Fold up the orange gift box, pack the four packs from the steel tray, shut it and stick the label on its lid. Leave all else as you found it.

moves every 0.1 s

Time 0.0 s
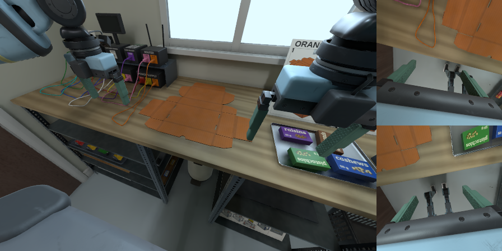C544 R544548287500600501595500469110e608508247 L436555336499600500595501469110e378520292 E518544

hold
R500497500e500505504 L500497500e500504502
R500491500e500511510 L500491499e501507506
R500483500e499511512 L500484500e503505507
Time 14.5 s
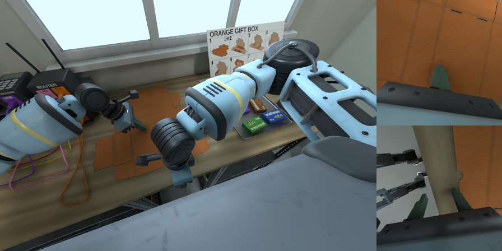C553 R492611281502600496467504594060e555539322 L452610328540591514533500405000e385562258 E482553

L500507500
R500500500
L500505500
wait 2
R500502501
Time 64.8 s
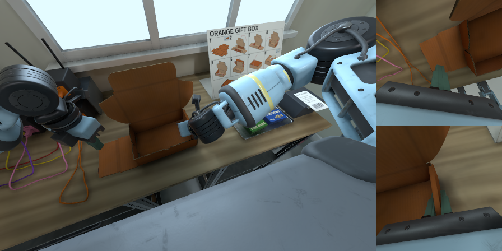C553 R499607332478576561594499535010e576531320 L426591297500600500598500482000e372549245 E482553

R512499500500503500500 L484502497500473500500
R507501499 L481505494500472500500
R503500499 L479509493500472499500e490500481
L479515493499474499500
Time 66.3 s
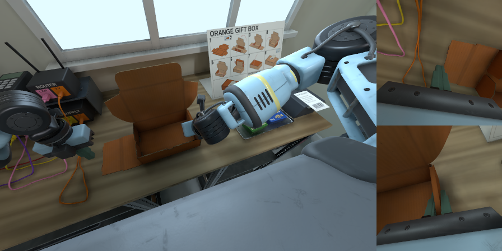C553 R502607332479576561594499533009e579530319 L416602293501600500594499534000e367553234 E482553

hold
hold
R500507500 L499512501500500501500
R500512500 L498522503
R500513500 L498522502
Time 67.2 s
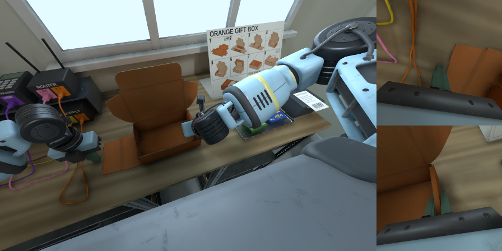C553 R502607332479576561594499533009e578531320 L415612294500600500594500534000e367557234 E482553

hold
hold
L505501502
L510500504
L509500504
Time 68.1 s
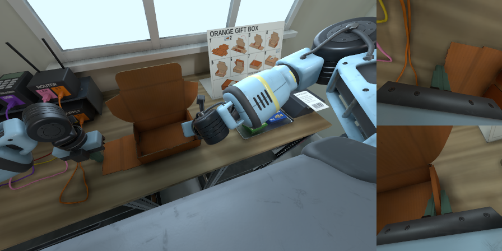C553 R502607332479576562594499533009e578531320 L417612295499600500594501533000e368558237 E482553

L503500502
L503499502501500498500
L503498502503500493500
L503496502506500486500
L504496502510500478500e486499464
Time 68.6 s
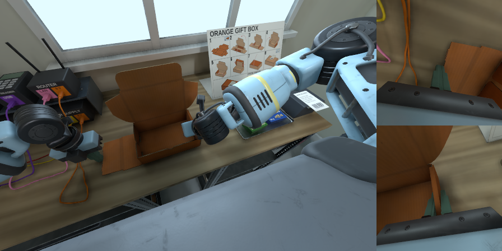C553 R502607332479576562594499533009e578531320 L418611295508600504594491533000e367558232 E482553

L504495503514500473500
L505493503515500470500
L506492504515500470500
L509492505513500474500
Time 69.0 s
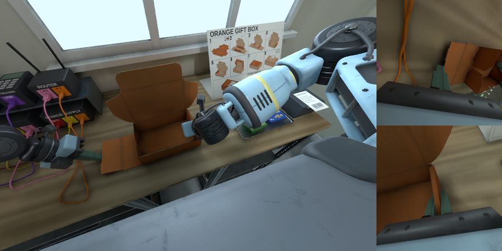C553 R502607332479576562594499533009e579531320 L419609295547585522581448527000e361559213 E482553

L511491506511500480500
L514488507507500487500
L513484507503500494500
L514479507501500498500
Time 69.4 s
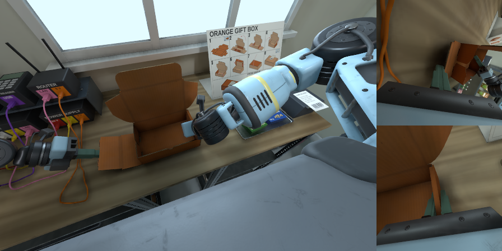C553 R502607332479576562594499533009e578531320 L423605297563571530569430521000e361560209 E482553

L515476507
L518477508e500494513
L519480508
L513489506
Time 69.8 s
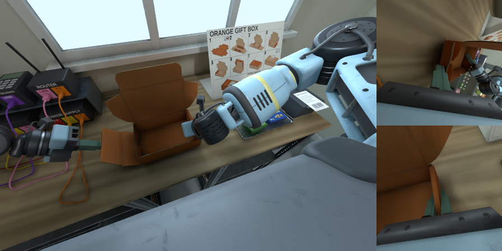C553 R502607332479576562594499533009e578531320 L431594300563571531568430521000e361558214 E482553

L505497503
R500513500
hold
L500501501
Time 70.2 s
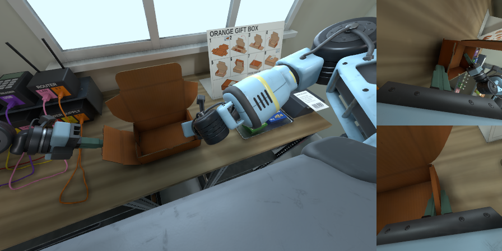C553 R502607332479576562594499533009e578531320 L432593300563571531568430521000e361558215 E482553

L500502501500500499540
L500507502502500497540
L503511503503500495540
L511508506503500494536
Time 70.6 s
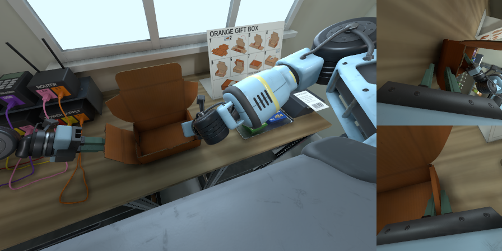C553 R502607332479576562594499533009e578531320 L433596300567566533564426519033e362560214 E482553

L520503509503500494500
L525501510502500495500
L525500510
L524500510499500501500
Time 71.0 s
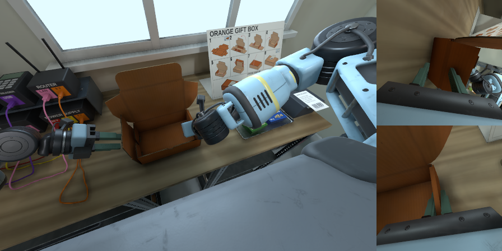C553 R502607332479576562594499533009e578531320 L442595304571562535560422517048e364564219 E482553

L524500510498500504500
L524500508497500508500
L524500507496500512500
L520502505494499518500e513487539
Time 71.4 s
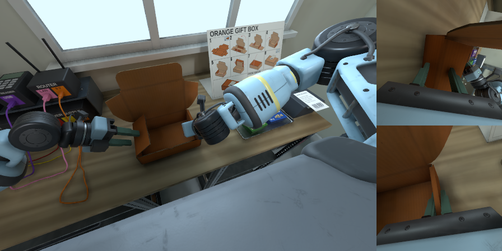C553 R502607332479576562594499533009e579531320 L453595307561573532570432521047e367563231 E482553

L514506504492498524500e517480545
L507509505492498529500
L502512506492497531500
L499512507494497530500
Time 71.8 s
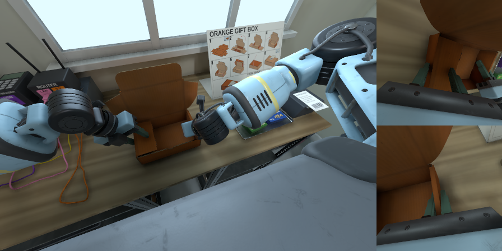C553 R502607332479576562594499533009e578531320 L455598309524594525590469529048e376555251 E482553

L498512508496497526500
L498512507497497521500
L498511505497498515500
L498508503498499508500
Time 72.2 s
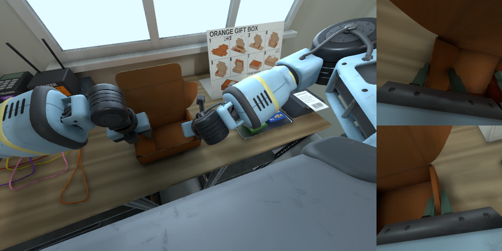C553 R502607332479576562594499533009e578531320 L455602311499598521594494533048e387551263 E482553

hold
L499503502500500501500
hold
hold
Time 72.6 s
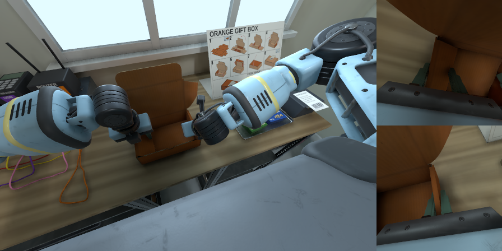C553 R502607332479576562594499533009e578531320 L455602311496598521594497533048e389551264 E482553

L494506503508500505490
L490510504516499510490e497498498
L490510505520499510482
L492507507521500509500
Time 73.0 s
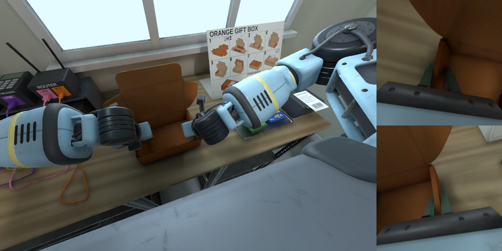C553 R502607332479576562594499533009e578531320 L452605312484589543594500533028e388550264 E482553

L495505508522500508500
L496503507521500507500
L497502504513500504500
hold
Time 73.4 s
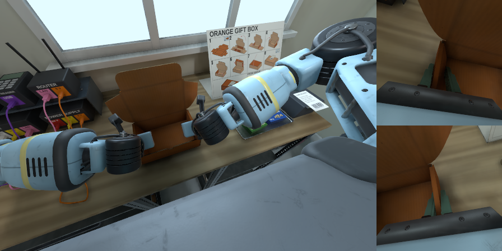C553 R502607332479576562594499533009e578531320 L451606314478574563594500533028e388554263 E482553

hold
L496500500499500501472
L494499499
L493498499
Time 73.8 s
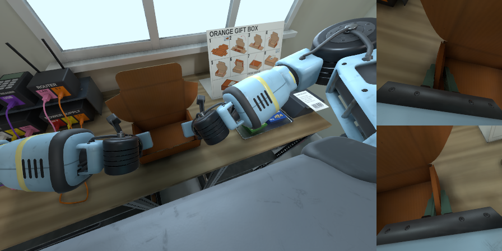C553 R502607332479576562594499533009e578531320 L449605314478574564594499533016e387554263 E482553

L493499499
hold
L499500501500500500500
L499500501
hold
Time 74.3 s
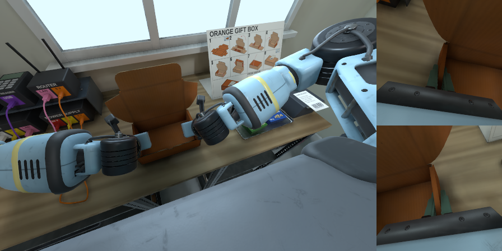C553 R501607332479576562594499533009e578531320 L449605313478574563594500533009e387554262 E482553

L499500502500500500509
L499503502
L500507502
L500511502e501502501
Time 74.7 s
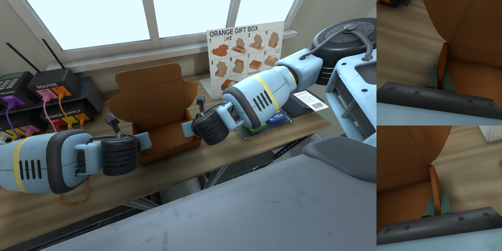C553 R501607332479576562594499533009e578531320 L449605313477574563594500533010e387554262 E482553

L500514501
L500514501
L500513501
L499513502
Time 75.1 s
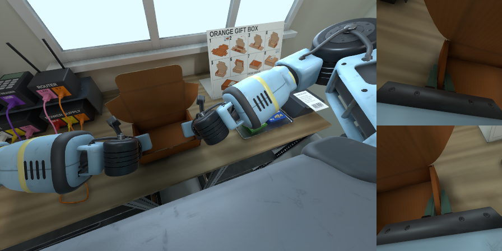C553 R501607332479576562594499533009e578531320 L449607313478575563594500533010e387554262 E482553

L499513502
hold
hold
hold
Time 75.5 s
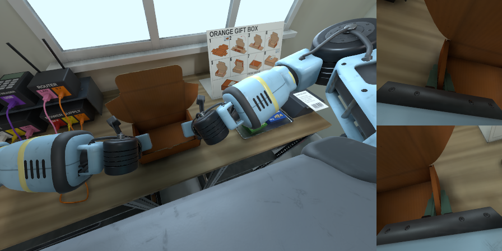C553 R501607332479576562594499533009e578531320 L449608313478575562594500534010e387555262 E482553

hold
R501505503500499501540 L499503502502500501530
R501498505501499501540 L499495502
R501495506502499501540 L500492503
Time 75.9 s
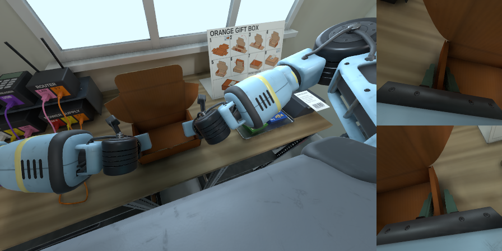C553 R502606333478575562594499534032e580531319 L449606313478575562594500534031e387554261 E482553

R500491503500499501540e505490498 L501490501501500500500
R502482497492499497527 L501483497493500497500
R504472494484499493500 L501473494485500495500e495476499
R506465494480497492500 L501467492482500493500e495472498
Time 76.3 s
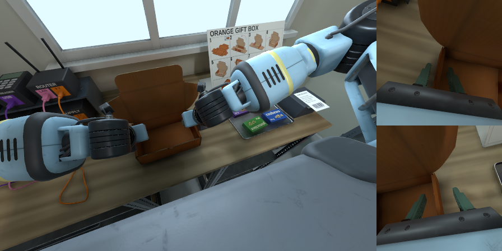C553 R503597332482585550594499535066e582522317 L449597311481584551594500534039e386548262 E482553

R511465496480494492500 L500465491482501493500
R520476502486485492500 L493463488484504493500
R529490509492475494500 L485463485487508493500
R535500514496471495500 L475462483489511492500
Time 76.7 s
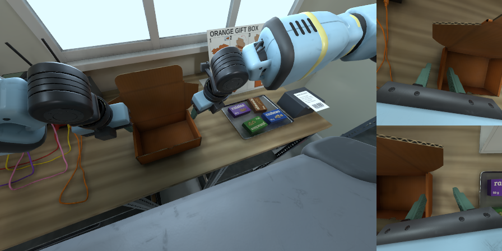C553 R513589334481594529581498559066e595516311 L444581306494594532597497526039e381539256 E482553

R536502515498470496500 L470460480490513491500
R535503515499469496500e534511483 L467459478491514491500
R535503515499469496500 L469462479492514492500
R536503515499469496500 L480476487495509495500
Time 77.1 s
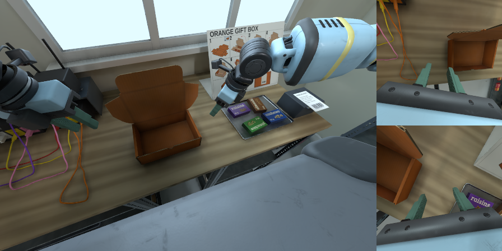C553 R529590340476596517547496588066e611522304 L431565297511597520599487507039e369535241 E482553

R536504515499470496500
R537504516499470495500
R537503515499469495500
R536503515499469496500e507506495
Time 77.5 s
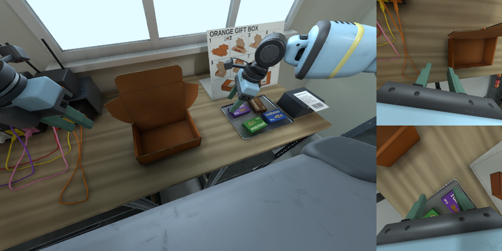C553 R545591346478597504503496600066e618527299 L431564297512597519599487506039e368534239 E482553

R536503515499470496500e504503497
R537503515499470496500e501501499
R535503514499472496500 L500500500e500496499
R521501509499482497500 Le500496499
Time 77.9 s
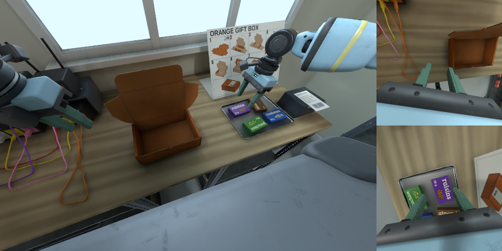C553 R559592351483598494466499594066e619527298 L431564297511598519599487507039e369534239 E482553

R507500503
hold
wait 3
L500501500
hold
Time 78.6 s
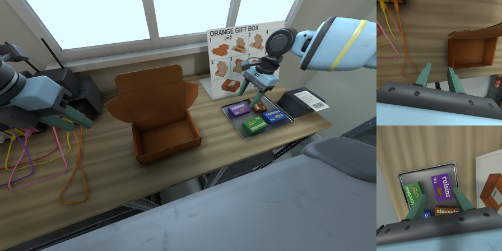C553 R560592352485599493461500592066e619527298 L431564297511597519599487507039e369533239 E482553

hold
hold
R499513503500500500506
R498525505500501500500
R499525504
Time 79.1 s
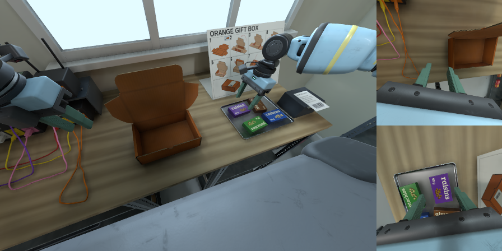C553 R560597353485599493461500592072e618529300 L431564297511597519599487507039e368533239 E482553

R499519502500501500500
R499516500 L500500499
R500515499
R500515500
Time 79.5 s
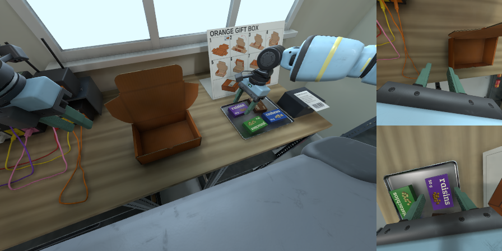C553 R560605354484599493462500592072e617532301 L431564296511597519599487507039e368533239 E482553

R500514500
R500509500
R500503500
hold
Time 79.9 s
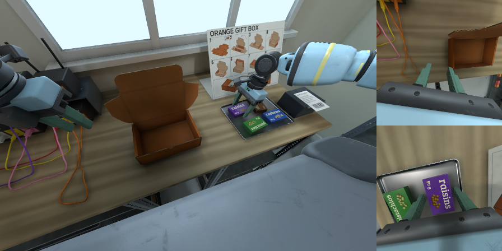C553 R560608354485599493462500592072e616533301 L431564296511597519599487507039e368533239 E482553

hold
hold
hold
R500499500
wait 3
R500500500500500500481
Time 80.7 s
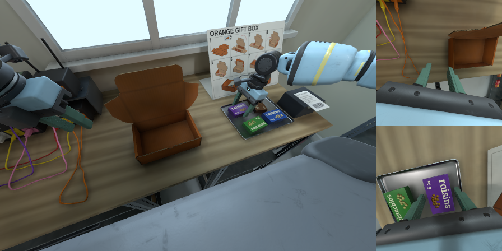C553 R560608354485599493462500592072e616533301 L431564296511597519599487507039e368533239 E482553

hold
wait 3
R500500500500500500496
hold
hold
